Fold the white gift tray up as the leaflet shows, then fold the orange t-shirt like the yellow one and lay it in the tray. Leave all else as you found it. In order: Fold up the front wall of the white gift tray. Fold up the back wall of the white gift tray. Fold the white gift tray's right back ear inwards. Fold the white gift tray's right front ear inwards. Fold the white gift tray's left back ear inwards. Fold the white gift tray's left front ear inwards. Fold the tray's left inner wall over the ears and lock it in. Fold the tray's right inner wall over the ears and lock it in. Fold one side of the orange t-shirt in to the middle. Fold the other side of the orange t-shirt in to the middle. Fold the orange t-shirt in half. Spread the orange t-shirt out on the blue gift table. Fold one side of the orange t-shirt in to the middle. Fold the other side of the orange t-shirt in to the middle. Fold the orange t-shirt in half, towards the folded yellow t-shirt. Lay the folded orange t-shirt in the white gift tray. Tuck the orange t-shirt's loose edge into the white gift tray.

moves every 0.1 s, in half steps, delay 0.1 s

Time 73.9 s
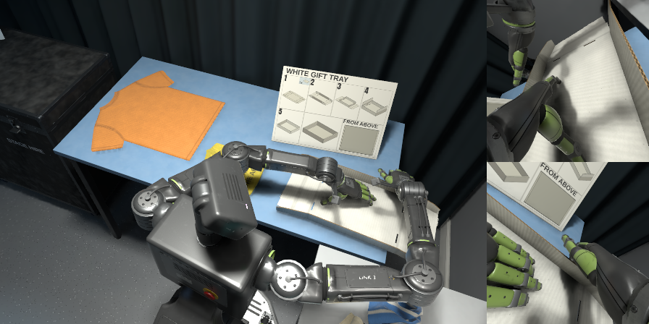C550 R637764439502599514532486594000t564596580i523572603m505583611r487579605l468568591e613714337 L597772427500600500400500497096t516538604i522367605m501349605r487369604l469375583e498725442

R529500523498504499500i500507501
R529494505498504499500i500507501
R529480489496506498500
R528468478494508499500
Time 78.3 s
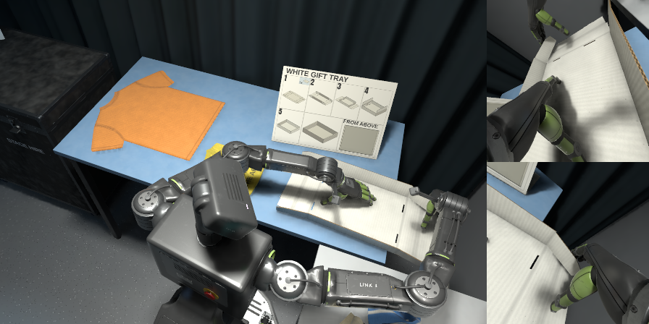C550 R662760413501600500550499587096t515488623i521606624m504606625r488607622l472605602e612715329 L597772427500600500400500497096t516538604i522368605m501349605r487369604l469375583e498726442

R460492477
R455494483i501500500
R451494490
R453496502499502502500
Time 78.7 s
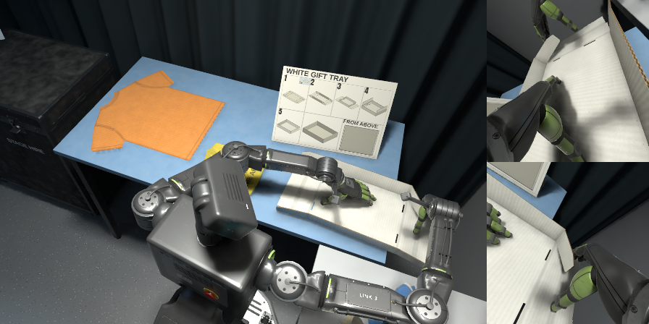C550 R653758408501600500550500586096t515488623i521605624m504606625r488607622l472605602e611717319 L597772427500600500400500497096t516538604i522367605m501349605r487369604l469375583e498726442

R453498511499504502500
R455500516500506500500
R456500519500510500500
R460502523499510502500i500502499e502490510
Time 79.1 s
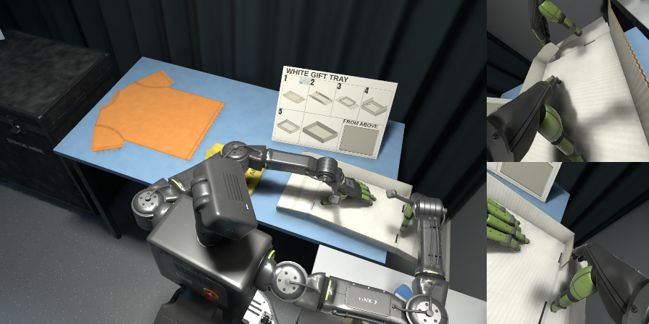C550 R642758410501600500554499584096t515488623i521604625m504606625r488607622l472605602e610718317 L597772427500600500400500497096t516538604i522367605m501349605r487369604l469375583e498726442

R466502530499506502500e504484520
R473502529500506500500i500503499
R479504526500506500500
R487504518498504499500i501505498
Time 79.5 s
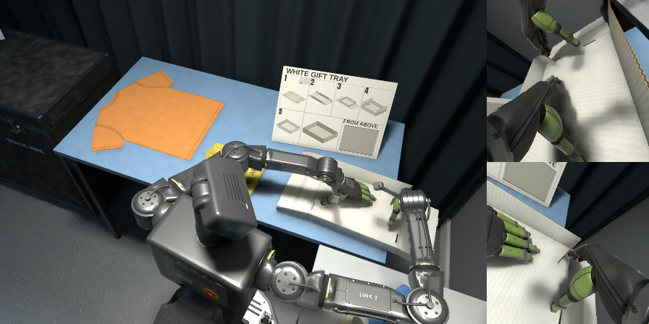C550 R635758415500600500559499581096t515488623i521604625m504606625r488607622l472605602e611716320 L597772427500600500400500497096t516538604i522367605m501349605r487369604l469375583e498725442

R494502513
hold
hold
hold
R504500500
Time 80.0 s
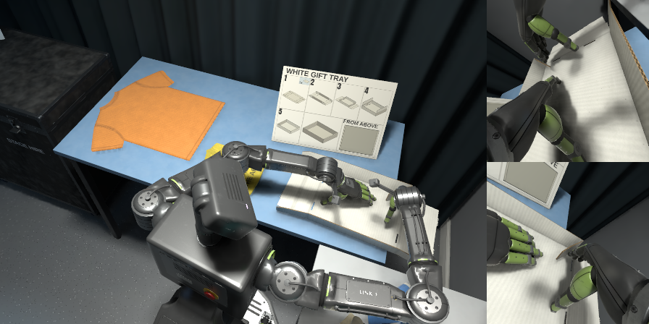C550 R634758417501600500560500580096t515488623i521605624m504606625r488607622l472605602e611715322 L597772427500600500400500497096t516538604i522367605m501349605r487369604l469375583e498725442

R511500496
R519498489499498502500
R526496481499494502500
R531492477500490500500
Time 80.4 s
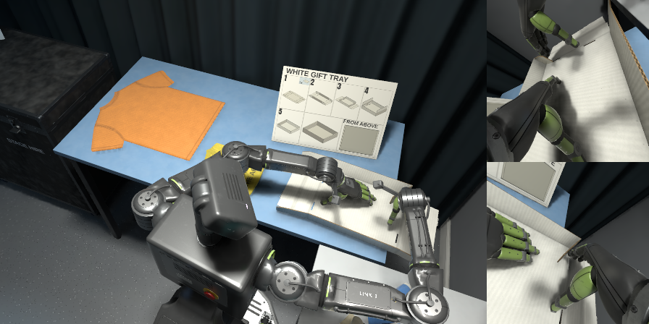C550 R637758414500600500559500581096t515488623i521605625m504606625r488607622l472605602e611715321 L597772427500600500400500497096t516538604i522367605m501349605r487369604l469375583e498725442

R532488473503490499500i500502499
R533482471507486494500i500501500
R533476467513484491500
R525472465520482490500
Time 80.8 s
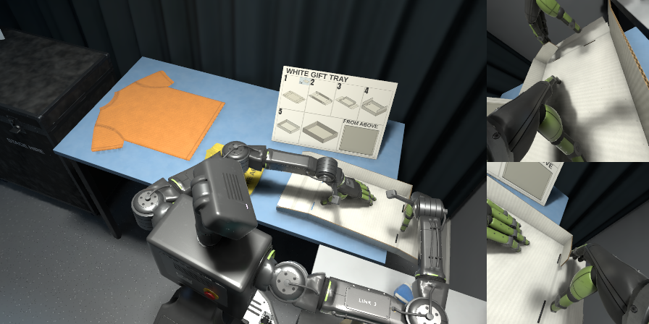C550 R644755408503600504551495586096t515488623i521604625m504606625r488607622l472605602e610718315 L597772427500600500400500497096t516538604i522367605m501349605r487369604l469375583e498725442

R518470462523480489500
R505472456522482490500
R495476449519484491500
R490482442516484494500
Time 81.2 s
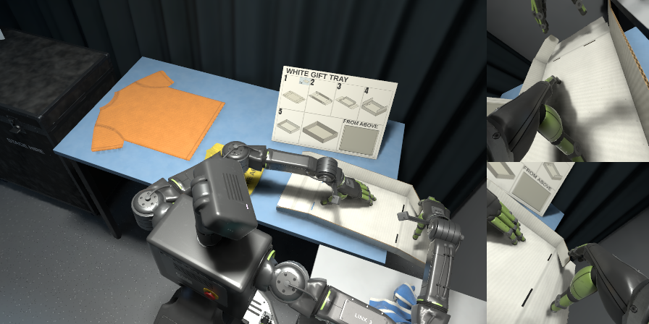C550 R647748398509597521537477590096t515488623i521606624m504606625r488607622l472605602e605724303 L597772427500600500400500497096t516538604i522367605m501349605r487369604l469375583e498725442

R489484439515486496500e462546449
R490488451512490497500e469542463
R492494470505494498500
R497498488502496501500
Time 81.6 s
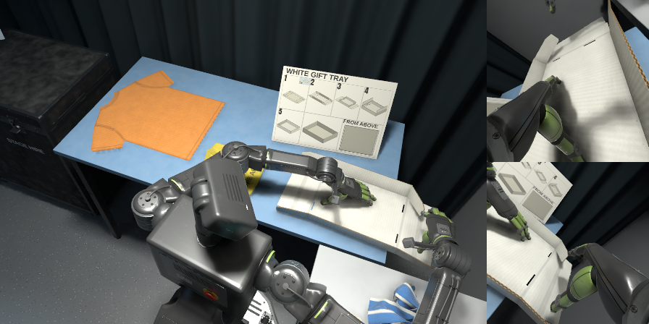C550 R644745387511594532528466590096t515488623i521606624m504606625r488607622l472605602e597734292 L597772427500600500400500497096t516538604i522367605m501349605r487369604l469375583e498726442

hold
hold
hold
hold
Re498484495
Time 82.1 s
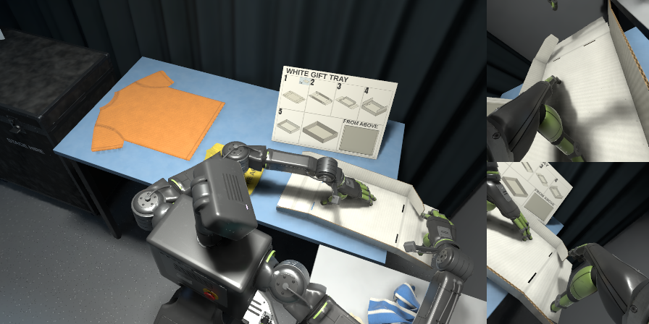C550 R644745385510594533527465590096t515488623i521606624m504606625r488607622l472605602e596735290 L597772427500600500400500497096t516538604i522367605m501349605r487369604l469375583e498726442

Re497474492
Re497474492
Re494476489
Re495476491
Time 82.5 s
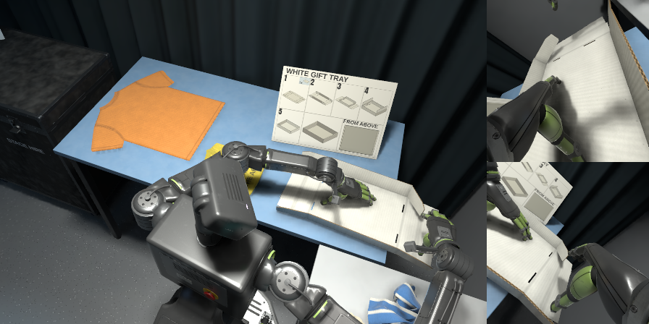C550 R644745385510594533527465590096t515488623i521606624m504606625r488607622l472605602e595731289 L597772427500600500400500497096t516538604i522367605m501349605r487369604l469375583e498725442

Re495476491
R500502504e497472492
Re495476491
Re495476496 Le500508500
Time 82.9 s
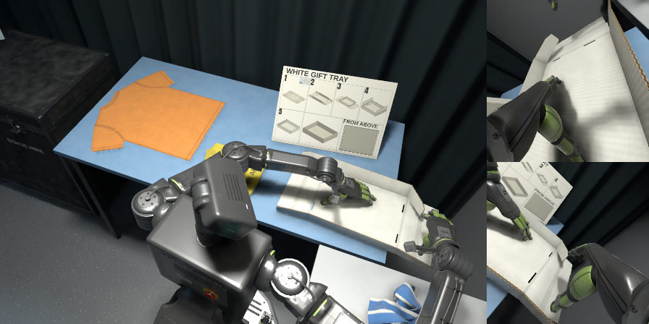C550 R644745385510594533527466590096t515488623i521606624m504606625r488607622l472605602e594725287 L597772427500600500400500497096t516538604i522367605m501349605r487369604l469375583e498726442

Re494474495
Re494474495
Re495468497
R501500503e495470497
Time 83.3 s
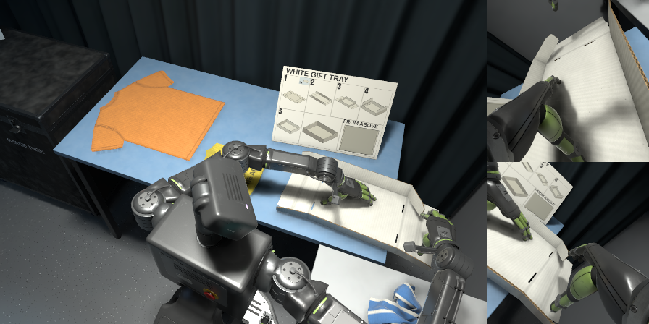C550 R644745385510594533527465590096t515488623i521606624m504606625r488607622l472605602e594719287 L597772427500600500400500497096t516538604i522367605m501349605r487369604l469375583e498725442

Re495474497
R501500503e494468499
Re495466502
Re495468502
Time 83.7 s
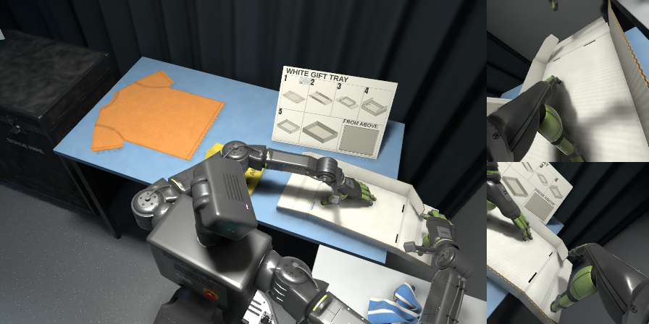C550 R644745385510594533527465590096t515488623i521606624m504606625r488607622l472605602e592712287 L597772427500600500400500497096t516538604i522367605m501349605r487369604l469375583e498725442

Re496474503 L498526508
hold
hold
hold
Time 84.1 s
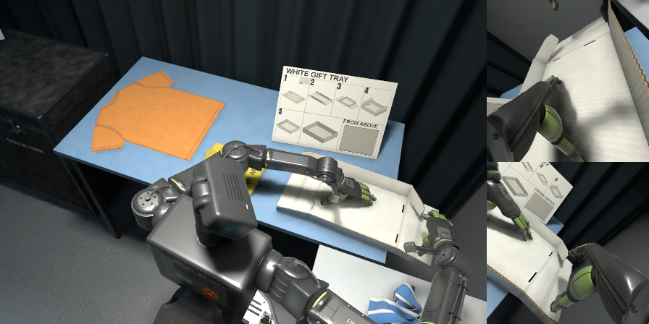C550 R644745385510594533527466590096t515488623i521606624m504606625r488607622l472605602e592707287 L597772427500600500400500497096t516538604i522367605m501349605r487369604l469375583e498725442

R499506497
R496510489502500501500
R494520484503498499500
R494530480503496499500
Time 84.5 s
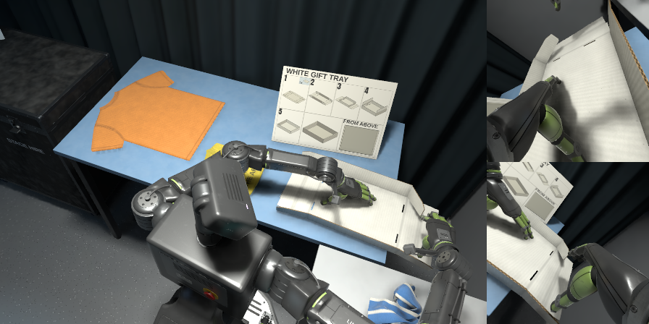C550 R643746384510594534527465590096t515488623i521606624m504606625r488607622l472605602e591707286 L597772427500600500400500497096t516538604i522367605m501349605r487369604l469375583e498725442

R497544483
R500550491503498499500
R504538500503496499500
R508518511500496500500
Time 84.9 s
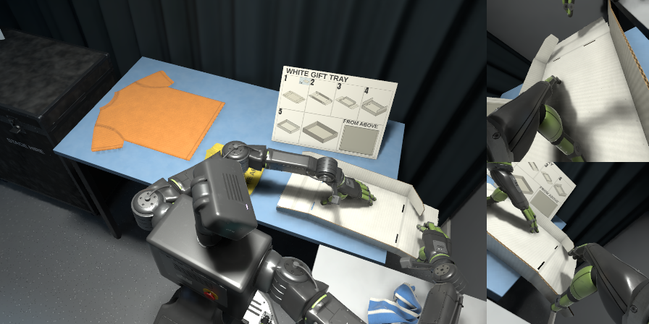C550 R643755380510593536525463589096t515488623i521606624m504606625r488607622l472605602e588710283 L597772427500600500400500497096t516538604i522367605m501349605r487369604l469375583e498725442

R517504530499496502500
R524494547499494502500
R522490557498492499500
R512490559498490499500
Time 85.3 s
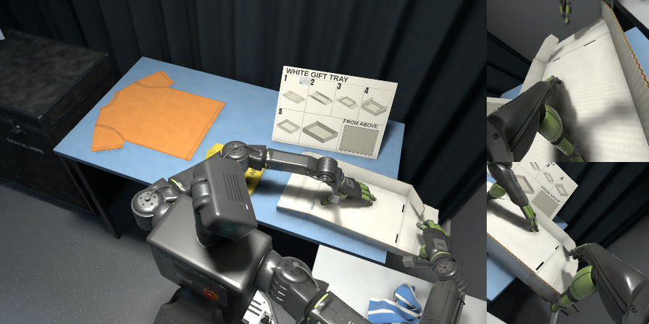C550 R646756385508593537522462590096t515487623i521606624m504606625r488607622l472605602e593713287 L597772427500600500400500497096t516538604i522367605m501349605r487369604l469375583e498725442

R500492557500486500500t500501500
R492492556500484500500
R483492554501484498500
R474494552500486500500
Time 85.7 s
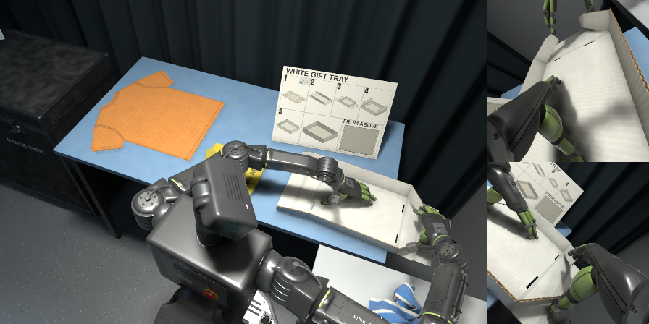C550 R646754397505593537512463592096t515487623i521606624m504606625r488607622l472605602e601718296 L597772427500600500400500497096t516538604i522367605m501349605r487369604l469375583e498725442

R466494544500486500500
R460496539500484500500t501501501
R458498529500484500500
R456500523500486500500
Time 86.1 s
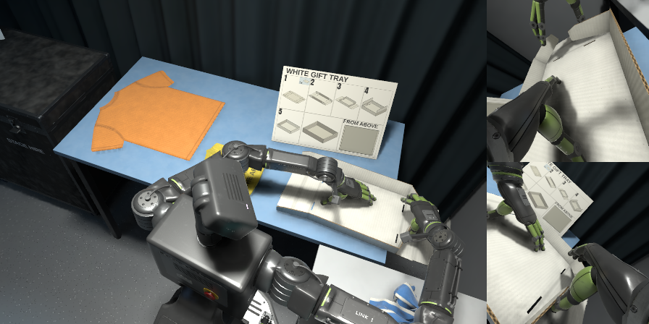C550 R639753406501593537501463593096t515487623i521606624m504606625r488607622l472605602e604721302 L597772427500600500400500497096t516538604i522367605m501349605r487369604l469375583e498725442

R456502519500488500500t501502500
R458502514500490500500
R463502507499492502500
R470502503499492502500
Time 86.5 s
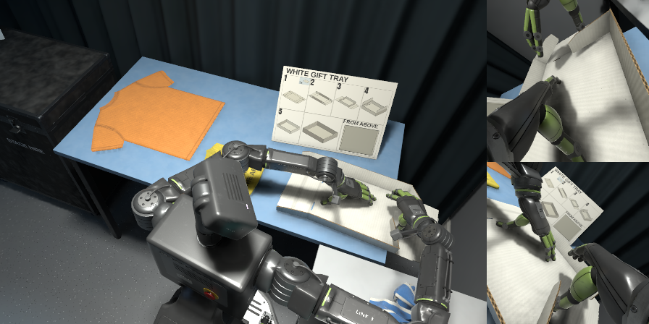C550 R629753409498593537492463592096t515489623i521606624m504606625r488607622l472605602e604721302 L597772427500600500400500497096t516538604i522367605m501349605r487369604l469375583e498725442

R479502503
R488502501500498500500t501501500
Rt501502500
Rt501502500
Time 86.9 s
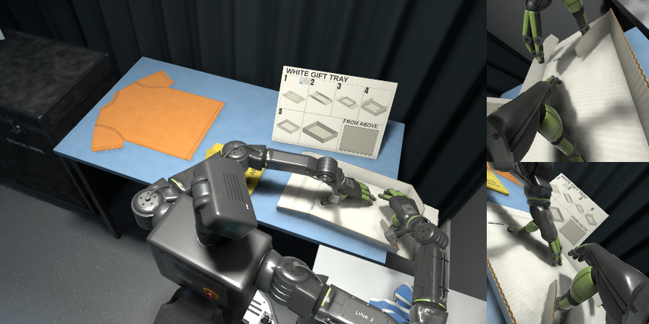C550 R624753409496593537489463592096t515489623i521606624m504606625r488607622l472605602e604720301 L597772427500600500400500497096t516538604i522367605m501349605r487369604l469375583e498725442

R500502504t500502501
hold
hold
Rt501501500
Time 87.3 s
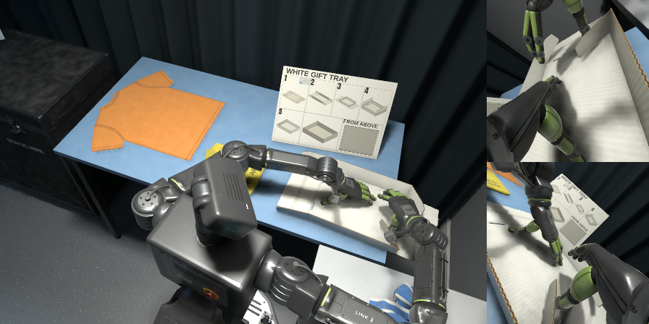C550 R624753409496593537489463592096t515491623i521606624m504606625r488607622l472605602e604720301 L597772427500600500400500497096t516538604i522367605m501349605r487369604l469375583e498725442

hold
hold
hold
hold
hold
Rt501501500
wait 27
R505500504500498500500 L498522508i499501501m502502501
R508498506500496500500 L498514508t500499500m501500500
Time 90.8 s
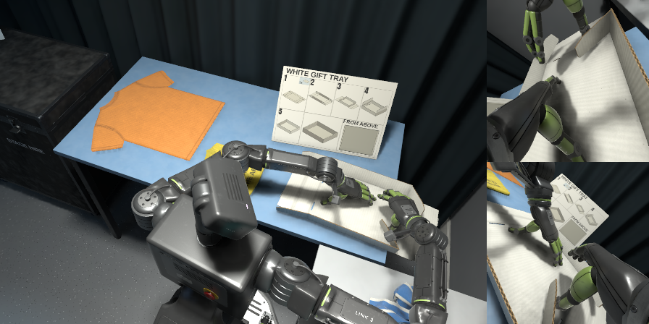C550 R624753409496593537489463592096t516493623i521606624m504606625r488607622l472605602e604720301 L597772427500600500400500497096t516538604i522367605m501349605r487369604l469375583e498725442

R515498509499494502500t500497501 L496502509t500500499i500501500m500499499
R518496513500490500500t499496500 L492488512t499500500i499500500m499497497
R517496515498486499500t499496500 L484470519500498500500t500501500m499496495
R515496516498484499500 L472452522499496497500t500501500m500499498
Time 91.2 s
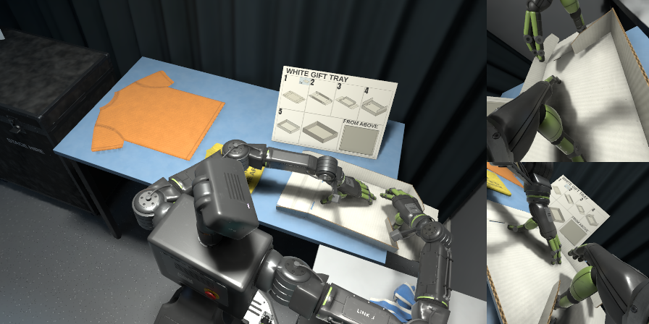C550 R627753411494593537484462591096t515490624i521606624m504606625r488607622l472605602e605722304 L597771428499600500400499497096t516537605i522368605m502348603r487369604l469375583e497724443

R510496516496482498500 L453444535499494497500t500500501i500502501m501505500e462460539
R510496516495478497500t500499500 L435444549500490500500m502511502e445452547
R510498516493476497500 L426452558499488502500i500502501m502512502
R508500517493476497500 L427464561499490502500t500499500i500501501m502513504
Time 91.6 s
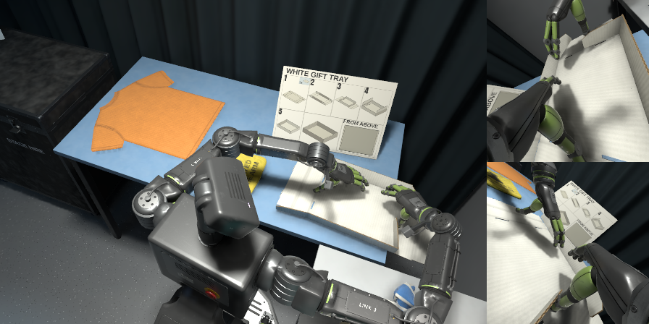C550 R630753414489594533471465589096t515488623i521606624m504606625r488607622l472605602e609726313 L587760436501600500400501492096t516537606i521369606m502353603r487369604l469375583e488716452

R504500515491476496500 L435478562499490502500m501509504
R499504515489474495500 L444490562499492502500m500508503
R496510514490474493500 L452498564500494500500
R494514513488474492500 L455500567500492500500
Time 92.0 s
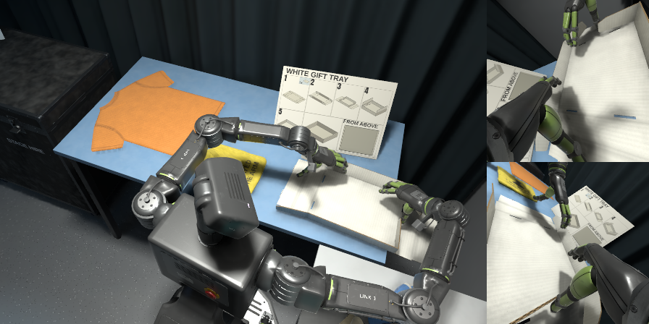C550 R632754417486596524453472584096t515487623i521606624m504606625r488607622l472605602e612729326 L573755450500600500401500484096t516536606i521370607m504366607r487369604l469375583e474713461

R492518512486474491500 L457500568500492500500m500501500
R490520511487474490500 L459500565500494500500
R493522506488476488500 L461502559500494500500
R495522502488480488500 L463506551500492500500
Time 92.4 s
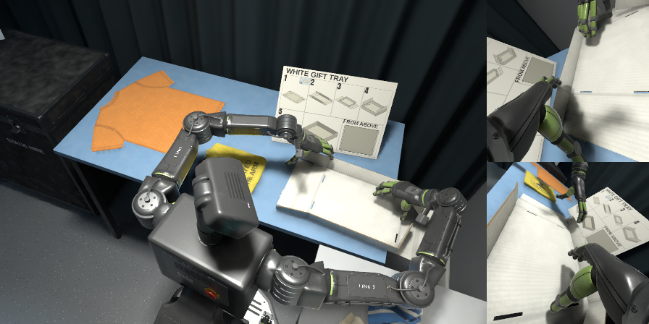C550 R630759420489599513436483575096t515487623i521606624m504606625r488607622l472605602e613730338 L564756465500600500402500479096t516536606i521370607m504369608r487369604l469375583e464715465

R494522499490484489500 L465512541499492502500
R492522498490486489500 L468516536499494502500
R495518497491490491500 L477514527500496500500
R496510498495494496500 L486508516
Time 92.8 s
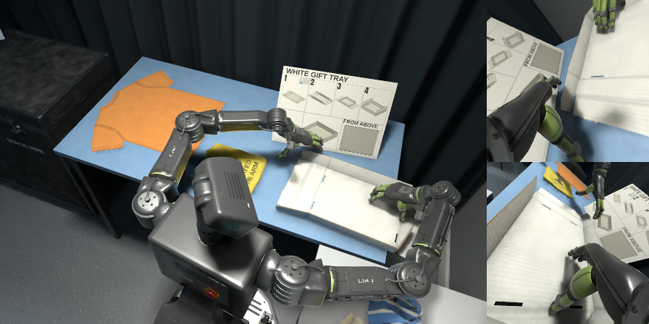C550 R630764420496600504425495566096t515487623i521606624m504606625r488607622l472605602e613731343 L557759475499600499403499474096t516536606i521370607m504369608r487369604l469375583e458717468

R496504498499498497500 L493502506
hold
hold
hold
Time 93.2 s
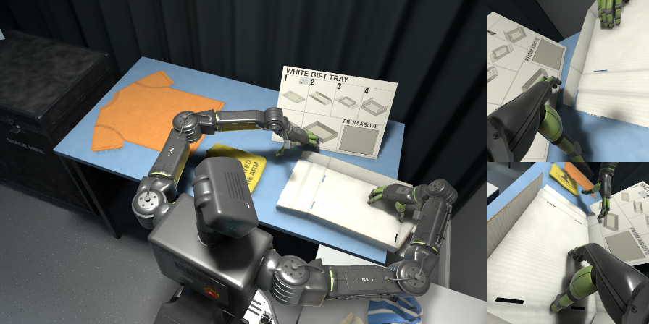C550 R630766419499600502423498564096t515487623i521606624m504606625r488607622l472605602e613731344 L556760477500600499404500473096t516536606i521370607m504369608r487369604l469375583e456717468

R498500499
R498504499
R496508498
R496512498
R498514499m501500501
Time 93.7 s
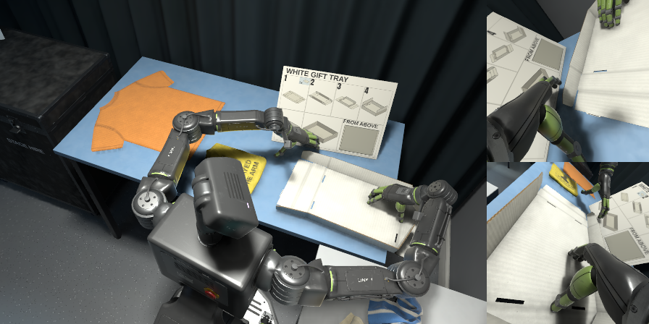C550 R630766419498600503424497565096t515487623i521606624m504606625r488607622l472605602e613731344 L556760477500600499404500473096t516536606i521370607m504369608r487369604l469375583e456717468

R498514499
R498516499t501502501
hold
R496518498
Rm500501502
R497516496m500501502
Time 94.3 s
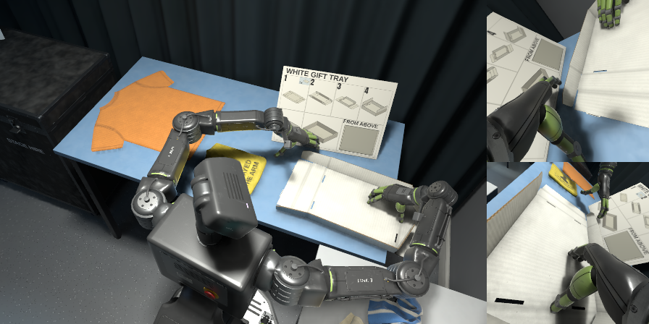C550 R630766420498600504424496565096t515487623i521606624m504606625r488607622l472605602e613731344 L556760477500600499404500473096t516536606i521370607m504369608r487369604l469375583e456718468

Rt501503501
L497500501
hold
Rt501503501
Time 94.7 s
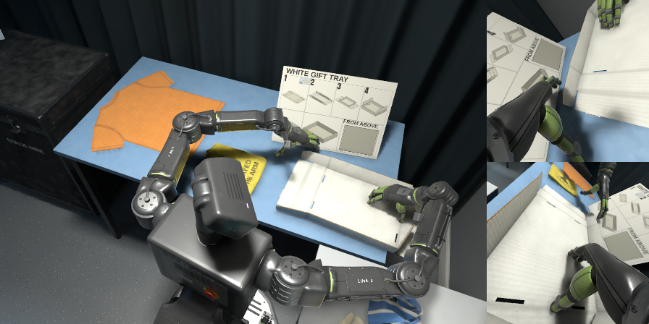C550 R630766419498600504424496565096t515487623i521606624m504607626r488607622l472605602e613731343 L556760476500600499404500473096t516536606i521370607m504369608r487369604l469375583e456718468

hold
R496516500
L499504502
R496514498 L498512504
L496520503
L492526503503500499500
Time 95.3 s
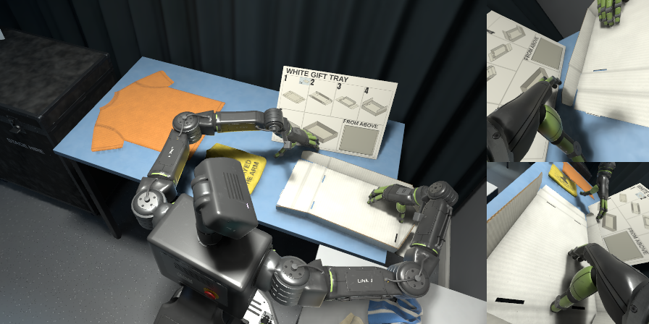C550 R630766419498600504424496565096t515487623i521606624m504606626r488607622l472605602e613731344 L555761477500600499404500473096t516536606i521370607m504369608r487369604l469375583e456718468

Rt501503501 L488520497
Rm499500500 L485508489
L481500474
L479496459
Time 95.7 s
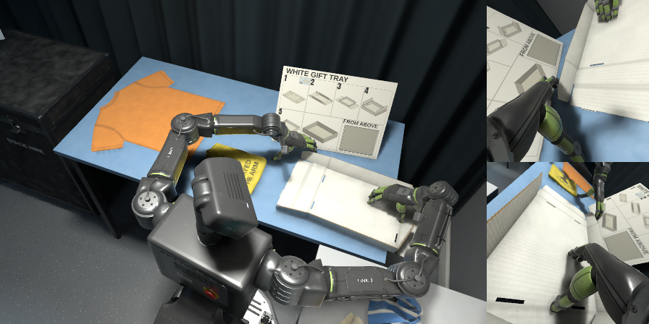C550 R630766419498600504424496565096t515487623i521606624m504607626r488607622l472605602e613731344 L553766476500600501404500473096t516536606i521370607m504369608r487369604l469375583e454720469

Rt501504501 L484492450
Rm500500501 L492490447500498500500i500501501
L500490449i500502501
R497512501 L504490449500498500500
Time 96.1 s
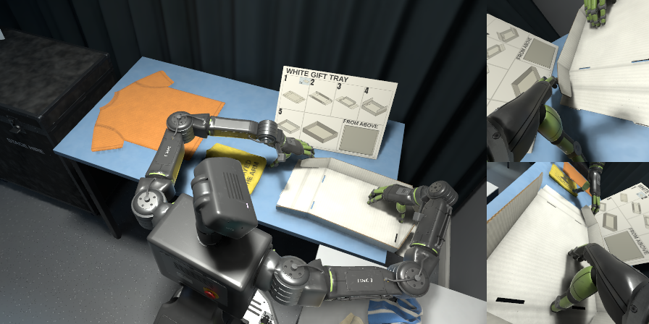C550 R630766419498600503424496564096t515488623i521606624m504607625r488607622l472605602e613731344 L550764466500600501404501472096t516536606i521369606m504369608r487369604l469375583e451719469

L513492449497496501500i501501501
L522492453498494499500
Rm500499501 L528494458500494500500
L532496464500494500500i501500500
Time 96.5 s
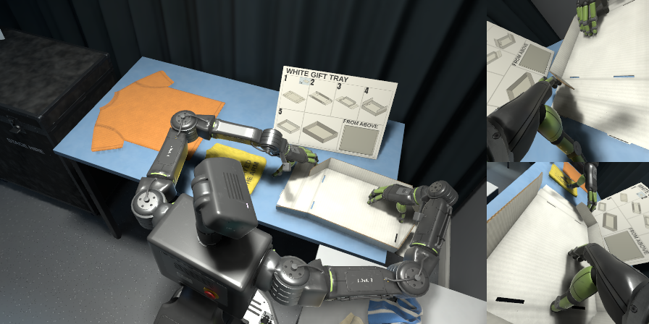C550 R630766419498600503424496564096t515488623i521606624m504607625r488607622l472605602e613731344 L553763455500600500405500469096t516536606i521371607m504369608r487369604l469375583e456717468

Rt501504501 L536496470500494500500
L538498476500494500500
Rt501505501 L540500481500494500500i501499499
L537500487500494500500
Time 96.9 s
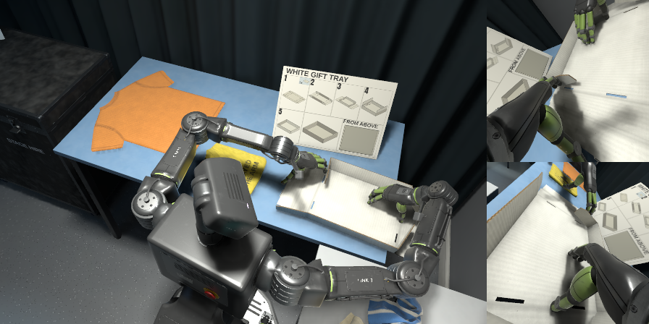C550 R630766419498600503424496565096t515488623i521606624m504607625r488607622l472605602e613731344 L561762448500600500407500464096t516536606i521371608m504369608r487369604l469375583e465715465

Rt501506501 L533500491501494498500
Rt501505501m500498501 L529500496501494498500
Rt501503500 L521502499500496500500i500499499
L513500501500498500500
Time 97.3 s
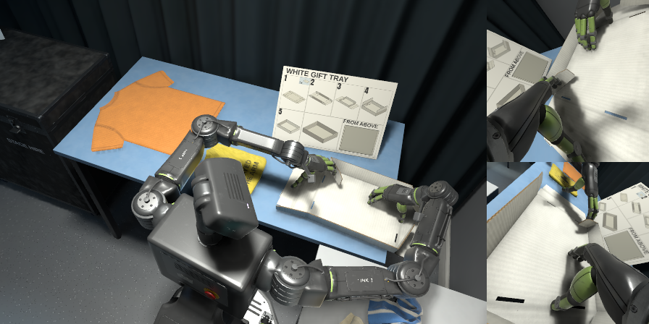C550 R630766419498600503424497565096t515489623i521606624m504608625r488607622l472605602e613731344 L569763446500600500408500460096t516536606i521371607m504369608r487369604l469375583e473715461

L505500503500498500500
Rt501504501m499497502
Li500499500
Rm499497502
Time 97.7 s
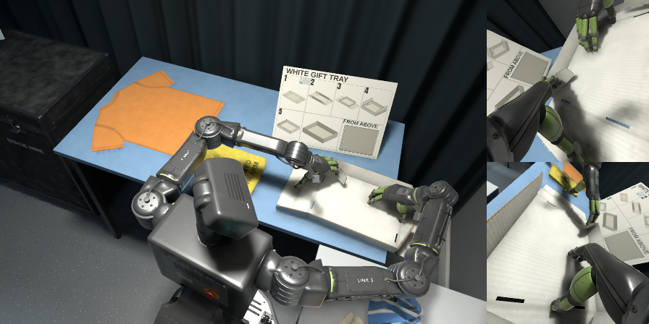C550 R630766419498600503424496564096t515488622i521606624m504607625r488607622l472605602e613731344 L571763446500600500409500459096t516536606i522370606m504369608r487369604l469375583e475715460

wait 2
Rm500497501
hold
Li499500500
hold
Li499501500
Rm499496501
hold
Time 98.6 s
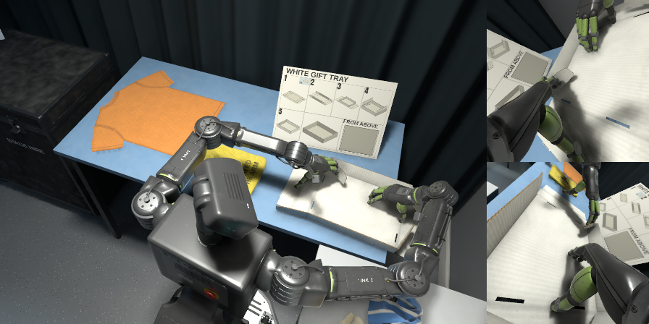C550 R630766419498600503424496564096t515488622i521606624m504607625r488607622l472605602e613731344 L571763446500600500409500459096t516536606i521370607m504369608r487369604l469375583e475715460

hold
hold
hold
Li501499500
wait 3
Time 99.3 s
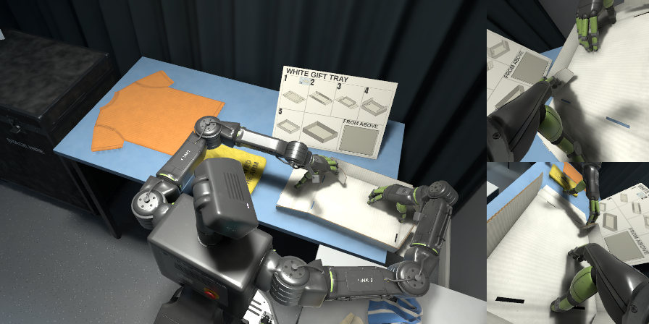C550 R630766419498600503423496564096t515488622i521606624m504607625r488607622l472605602e613731344 L571763446500600500409500459096t516536606i521370607m504369608r487369604l469375583e475715460

hold
Rm500495502
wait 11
Li500500499
hold
hold
Rm499494502 Li500499500
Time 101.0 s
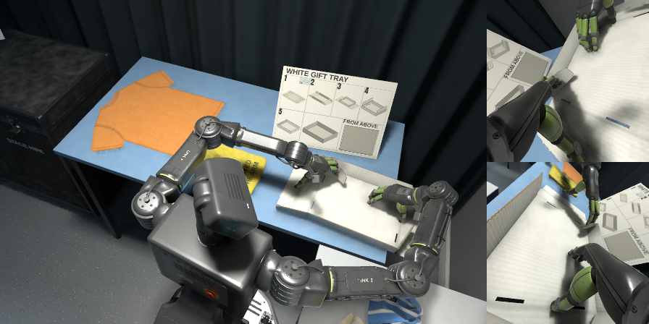C550 R630766419498600503424496564096t515488622i521606624m504607625r488607622l472605602e613731344 L571763446500600500409500459096t516536606i521371607m504369608r487369604l469375583e475715460

hold
Rt500505501
hold
hold
Rm500494501
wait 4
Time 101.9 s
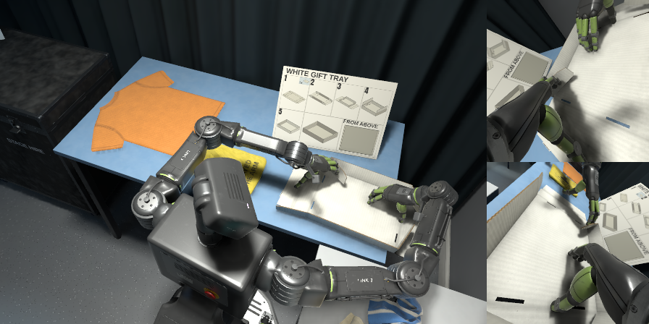C550 R630766419498600503424496564096t515488622i521606624m504607625r488607622l472605602e613731344 L571763446500600500409500459096t516536606i521370607m504369608r487369604l469375583e475715460

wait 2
L493498501t499492507i500512510m500512510r500512510l503509510
L488498503500502500500t499488510
L478496505i500513510m500512510r500513510l502508509
L471492506500504500500t500493505i500514508m500513508r500513508l501510508
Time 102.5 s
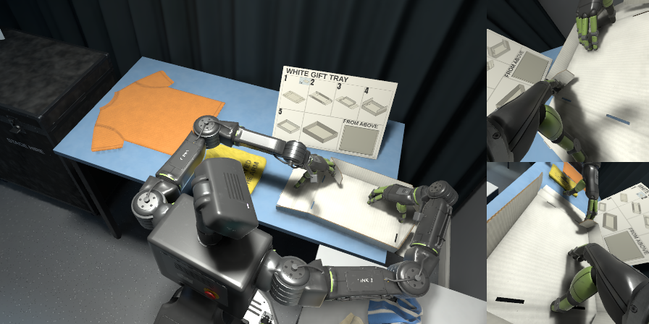C550 R630766419498600503424496564096t515488622i521606624m504607625r488607622l472605602e613731344 L569763447500600500409500459096t515528614i521380616m504380617r487379613l472383592e474715461

L465488508500506500500t501495503i500513507m500513507r500513507l500511509
Rm500493502 L463486507500506500500t500496502i500512506m500513505r500513505l500511508
L463484505501506498500t500496502i500510503m500512502r500512502l500512507
R496514498 L460480501501506494500t500495503i500510502m500510501r500513501
